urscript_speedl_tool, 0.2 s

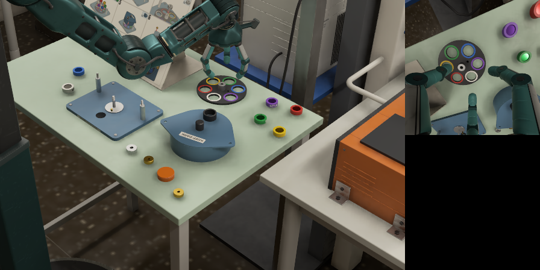R 78 1007 1603, 5 100 0, -9 0 -100, 76, tips 0 -53 153, 37 22 153, -37 22 153. Base. Camera 1979, 1 61 79, 100 -1 0

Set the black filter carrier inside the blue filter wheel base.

speedl(in_tool([-0.008, -0.019, 0.014, -0.01, -0.03, -0.59]), a=5)
rq_move(158)
set_thumb([0.000, 0.035, 0.000])
set_index([-0.034, -0.017, 0.000])
set_middle([0.034, -0.017, 0.000])
set_base([0.000, 0.000, 0.00])
